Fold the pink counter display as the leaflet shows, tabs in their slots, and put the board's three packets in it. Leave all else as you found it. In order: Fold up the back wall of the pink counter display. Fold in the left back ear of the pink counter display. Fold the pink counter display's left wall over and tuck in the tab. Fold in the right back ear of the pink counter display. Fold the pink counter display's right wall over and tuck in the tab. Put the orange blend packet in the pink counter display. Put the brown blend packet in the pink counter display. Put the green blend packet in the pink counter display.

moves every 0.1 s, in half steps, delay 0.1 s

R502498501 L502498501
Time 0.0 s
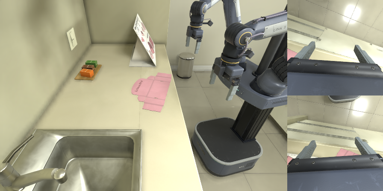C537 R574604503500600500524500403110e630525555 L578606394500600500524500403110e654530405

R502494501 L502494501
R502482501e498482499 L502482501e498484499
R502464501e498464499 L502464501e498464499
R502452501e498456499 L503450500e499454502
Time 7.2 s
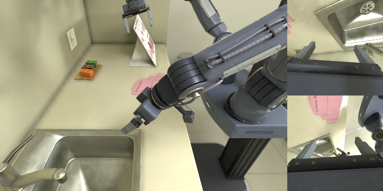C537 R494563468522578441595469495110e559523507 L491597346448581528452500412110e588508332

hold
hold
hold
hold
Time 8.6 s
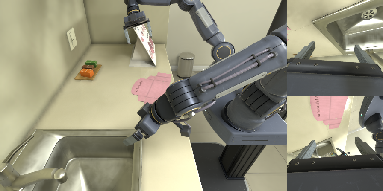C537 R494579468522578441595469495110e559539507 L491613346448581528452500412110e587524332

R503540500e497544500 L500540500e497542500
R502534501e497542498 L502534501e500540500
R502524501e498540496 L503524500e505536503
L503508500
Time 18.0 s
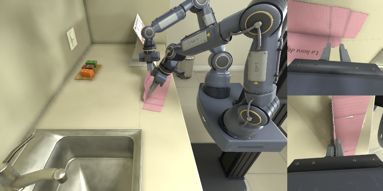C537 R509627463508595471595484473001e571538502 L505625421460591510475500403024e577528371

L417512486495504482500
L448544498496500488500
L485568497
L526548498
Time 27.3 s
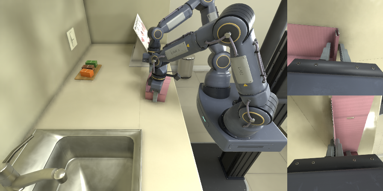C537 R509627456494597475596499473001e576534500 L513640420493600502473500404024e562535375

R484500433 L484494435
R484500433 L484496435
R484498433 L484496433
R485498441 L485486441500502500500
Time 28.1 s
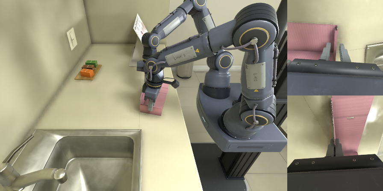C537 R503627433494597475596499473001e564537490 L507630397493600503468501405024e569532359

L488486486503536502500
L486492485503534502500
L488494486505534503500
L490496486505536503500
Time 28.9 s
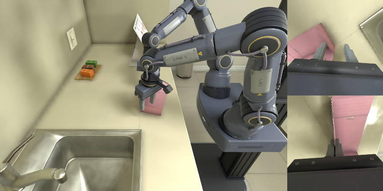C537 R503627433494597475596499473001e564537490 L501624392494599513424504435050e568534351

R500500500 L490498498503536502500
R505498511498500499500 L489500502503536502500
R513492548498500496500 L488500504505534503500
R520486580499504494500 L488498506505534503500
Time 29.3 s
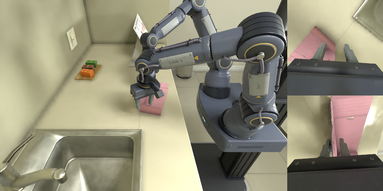C537 R503627434496597474596496473024e563538491 L498624391496598517409504458050e565536349

R517488573500518497500 L490498508503536502500
R512492550500530503500 L489500509503536502500
R507494532502536504500 L489502509504536501500
R504494522502538504500 L489502512504536501500
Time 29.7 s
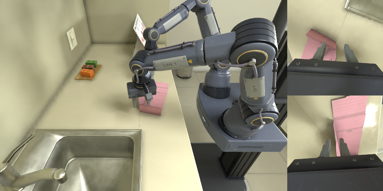C537 R506625448495596474592495461024e572535497 L495624393500598521401503484050e561539348

R502496518502538504500 L491502516504534501500
R503498517502536504500 L494502525504534498500
R505496518502536504500 L501504547503534492500
R505496518502538504500 L507506566502530490480
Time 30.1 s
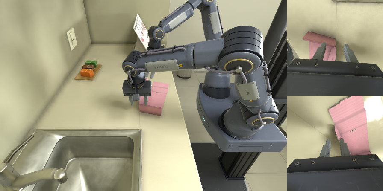C537 R506624453485596478577498437024e578532496 L493625397506597524401504511050e555543348

R501496516502538504500 L514508571500520493500
R501498513500536503500 L516508560500508497460
R500498510500536503500 L512504535501504498460
R498500506500536503500 L506500509500500500471
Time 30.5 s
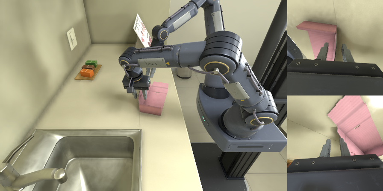C537 R506624456477596485556500417024e582530495 L495626411516596522404509527029e548547355

R498500503500538503500
R497500505499538502500 L501498498500500500500
R497500505499536502500
R497500505499536502500
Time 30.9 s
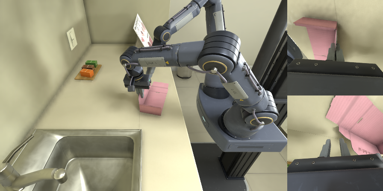C537 R505624458472596492530501405024e583529493 L495627412516596522404510527001e548547356

R498500503499538502500 L503502500
R498502503500538500500 L503504500
R498502503502538501500
R498502503500536503500
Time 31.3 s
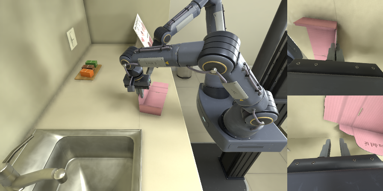C537 R504624459470596500503500400024e582529490 L495627412516596522404509527001e548547356

R498506503499536502500
R499516504499534502500
R502544501500520500500
R510566497500506500500
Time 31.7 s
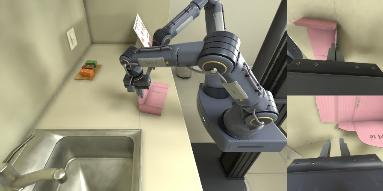C537 R503626460470595508475500403024e580529486 L495627412516596522404510527001e548547356

R526544487
R542510471 L503504500
R549498451
R542498437
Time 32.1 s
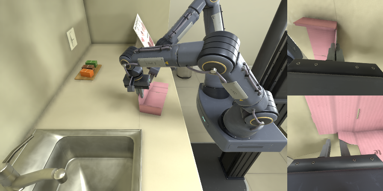C537 R508636457470595508473500404024e577529482 L495627412516596522404510527001e548547356

R526500435
R507500441
R478498458
R462498478
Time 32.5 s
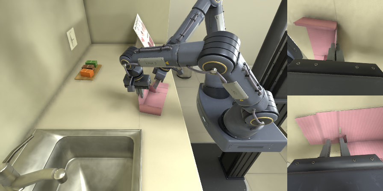C537 R514636443470595509473500404024e577528476 L495627412516596522404509527001e548547356

R471500492
R499498504498500499500
R536496532491500491500
R559496556484498484500
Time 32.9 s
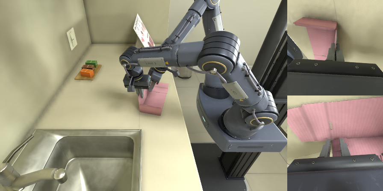C537 R508636441471595508473500404024e573530474 L495627412516596522404510527001e548547356

R555500558475496487500
R538502551466496493500
R527504546463496496500
R522502542464496499500
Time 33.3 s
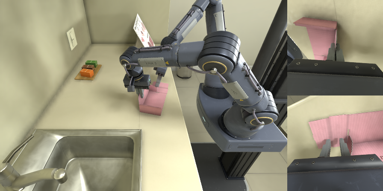C537 R519636452479597490474485405024e583529490 L495627412516596522404509527001e548547356

R520502541464496499500
R522502542465496498500
R522502542465496498500
R520500541464496499500
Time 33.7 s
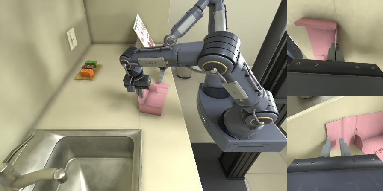C537 R523636462481591463476460412024e590530500 L495627412516596522404510527001e548547356

R519498543463496501500
R518498537467496502500
R512498521482496502500
R505498506494498501500
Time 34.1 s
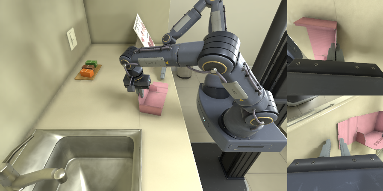C537 R527636471482578440478438425024e591533506 L495627412516596522404510527001e548548356

hold
R501500498
hold
hold
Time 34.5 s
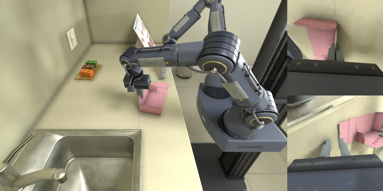C537 R528636472482577438479436426024e590533507 L495627412516596522404510527001e548548356

R503500500
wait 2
L501502498503500500500
L499494492515500496500
R501498496 L499488484527500492500
R496498478 L498488486522500496500
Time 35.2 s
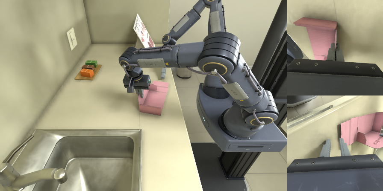C537 R528637472482577438479436426024e590533507 L495626412517595527404510528001e547548354

R491498460 L501494496508500499500
R493496468 L504502505494500501500
R497492483 L504506508485500504500
R499486487 L506506509481500506500
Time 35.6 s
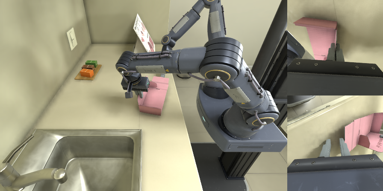C537 R526636466483577438479436426024e589533507 L495625410519592534405510528001e547549351

R497480481 L506508509482500505500
R493468468499502502500 L504508505490500503500
R488460458500504503500
R485464441502504504500 L504504498500500503500
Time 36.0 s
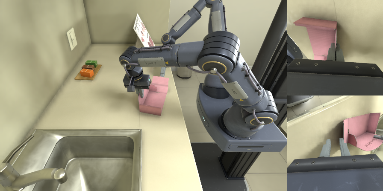C537 R525632462482577438479436426024e591532505 L495627412516596522404509527001e548547356

R482474431501504506500 L506504499501500506500
R483486430501504506500 L508504499503500510500
R486498436501504506500 L510504497504500512500
R488510450 L508504499503500510500
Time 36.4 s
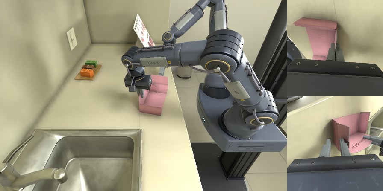C537 R521626448477577440479436426024e591531502 L496627412512596524404505527001e550546355

R493518468502500501500 L507504497501500506500
R495518479512500496500
R498516486525500493500
R500516490534500490500 L503504500500500500500
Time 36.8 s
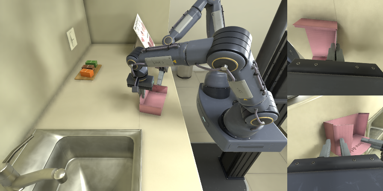C537 R519629440477579443478439424025e585531500 L497627412507597525404500527001e552544353

R501514496537500489500
R501516498537500489500
R502518501538500490500
R500522503538500490500
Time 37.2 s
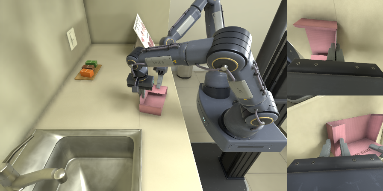C537 R518632438484592465475462411025e581530491 L497627412507597525404500527001e552544353

R500524503538500490500
R502526504538500490500
R504522508533500491500
R503514507521500495500
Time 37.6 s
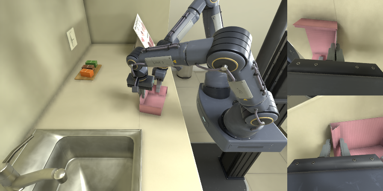C537 R518637439491599493473491404025e574530478 L497627412507597525404500527001e552544353

hold
hold
hold
R504504505501500498481
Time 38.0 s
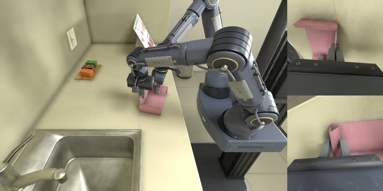C537 R518639439493600501473499404025e572530473 L497627412507597525404500527001e552544353

hold
hold
hold
hold
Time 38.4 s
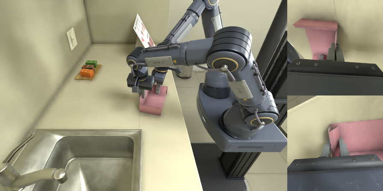C537 R518639439493600501473499404018e572531473 L497627412507597525404500527001e552544353

hold
hold
hold
hold
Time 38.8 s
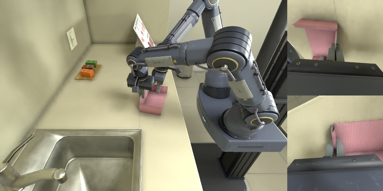C537 R519639440494600502472501404007e572530474 L497627412507597525404500527001e552544353

R501502498499500502497
hold
R501506498
R503512500
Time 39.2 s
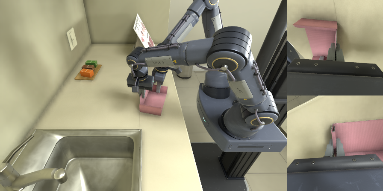C537 R519639440493600503472501404006e572530473 L497627412507597525404500527001e552544353

R503518500
R503522500
R503524500498500499500
hold
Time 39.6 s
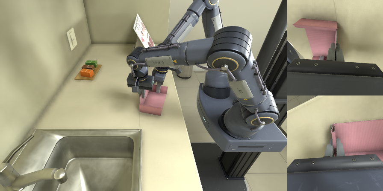C537 R519639440493600503473501404007e571530473 L497627412507597525404500527001e552544353

R503518500498500499505
R503512500
R503508500
hold
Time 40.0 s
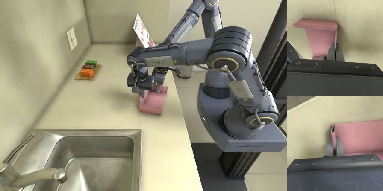C537 R519640440493600502473501404007e571531473 L497627412507597525404500527001e552544353

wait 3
R502498501500500500500 L502498501
hold
hold
R503500500
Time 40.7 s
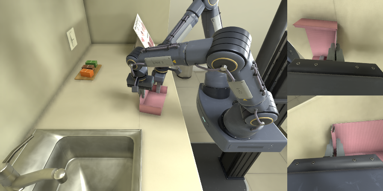C537 R518640440493600503473501404006e571531473 L497627412507597525404500527001e552544353

R503500500500500500518 L503500500500500500529
hold
hold
hold
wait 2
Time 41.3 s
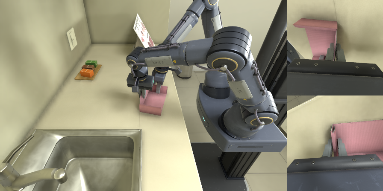C537 R519640440493600503473501404021e571531473 L497627412507597525404500527014e552544353

R501498498 L501498498500500500540
R504470498499500504500 L493490471500500500540
R507430497502500511528 L483478430500500500540
R510406497504500515500 L488464409503500500540
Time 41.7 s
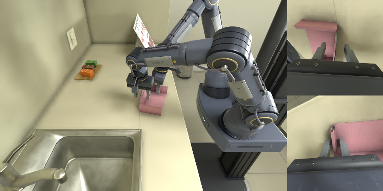C537 R518637440492600502473500404024e573530474 L496626409507597525404500527058e553544352

R510398497505498518500 L496456404507500497537
R497402505505498518500 L510452409511500498500
R480410515503498519500 L522448413515500496500
R454442531505496521500 L530446419516500494500
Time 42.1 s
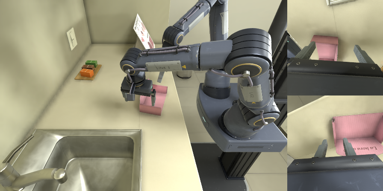C537 R519616440480598505474500404051e587526481 L495617389508595530404500527110e560542342

R427480544505496518500 L531446421516500494500
R413502554505496518500 L522464444512500496500
R409506556505496518500 L510484478
R411504557505496518500 L503496500
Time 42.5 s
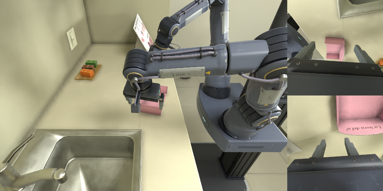C537 R505609448466594507476499403052e587526483 L500607373511591541404500527110e569539334

R412504556503496519500
R409504556503498519500
R411504555505498518500
R409504556505496518500
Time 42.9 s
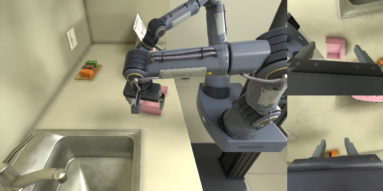C537 R485610460454588509479499402052e579528482 L500606373511591541404500527110e570539334

R412506556503496517500
R412506556503496517500
R411506555503498517500
R412508556501498516500
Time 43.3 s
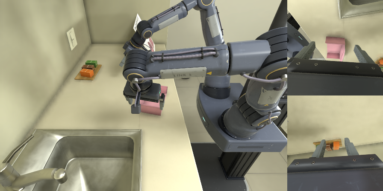C537 R465612473444582510482500402052e569533482 L500606373511591541404500527110e570539334

R412508556502498514500
R412508556502498514500
R413508551502496514500
R412510553502496514500
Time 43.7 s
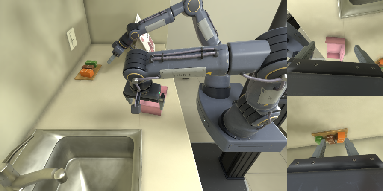C537 R446613485436576511483500401052e557541484 L500606373511591541404500527110e570539334

R415508553501498513500
R438506540500498510500
hold
R500498500500500503500
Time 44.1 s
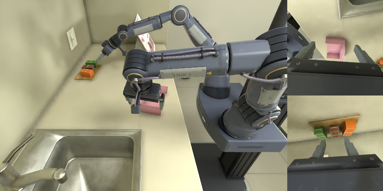C537 R428616495430570511485500401052e545553489 L500606373511591541404500527110e570539334

hold
R500500497500500500497
R479508485498504499500
R451522466500510497500
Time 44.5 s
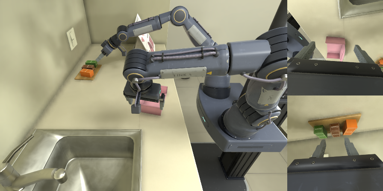C537 R428615495429570511485500401052e545553489 L500606373511591541404500527110e570539334

R436532453500514497500
R433532453500516497500
R448534463500512497500
R463544472501508498500
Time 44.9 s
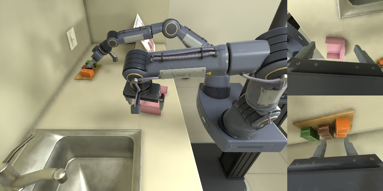C537 R415621487432572517476500403049e533568479 L500606373511591541404500527110e570539334

R481542485
R496534495499502502500
R502516501
R503506502
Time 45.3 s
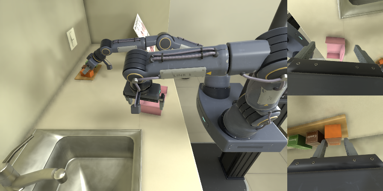C537 R409631483434572519472500404049e527581474 L500606373511591541404500527110e570539334

hold
R503498502500500500460
R504498501500500500460
R504498501500500500460
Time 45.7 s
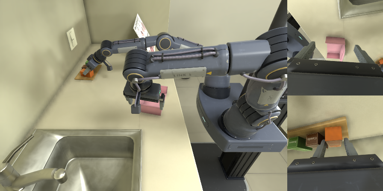C537 R409631483433572519472500404049e527581474 L500606373511591541404500527110e570539334

R503498500500500500460
R503498500500500500490
R503498500500500500490
R503498502500500500490
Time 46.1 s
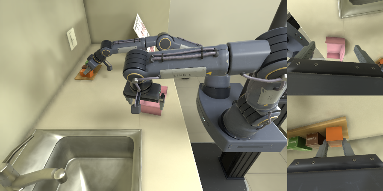C537 R409632483434572519472500404038e527581474 L500606373511591541404500527110e570539334

hold
hold
R503498500
hold
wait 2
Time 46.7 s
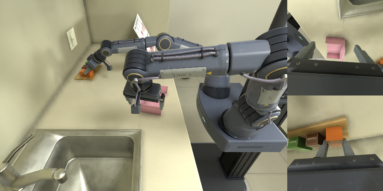C537 R409632483434572519472500404038e527582474 L500606373511591541404500527110e570539334

hold
R504498501
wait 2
R506490502
R511452498
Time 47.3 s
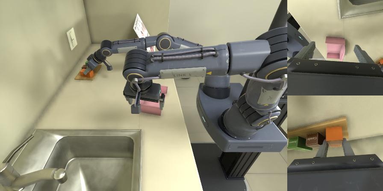C537 R409631483434572519472500404038e527581474 L500606373511591541404500527110e570539334

R519416491
R538422473
R559456461
R573468448
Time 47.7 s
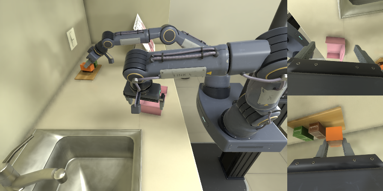C537 R415618479433572519472500404038e531571473 L500606373511591541404500527110e570539334

R582474442500500500500
R587476439
R586478440
R585480437
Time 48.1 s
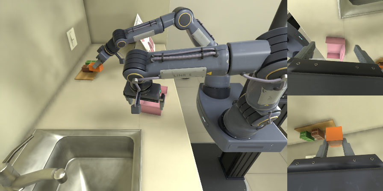C537 R432612466433572519472500404038e545550467 L500606373511591541404500527110e570539334

R586478436
R588478437e562456477
R586480440
R585482437
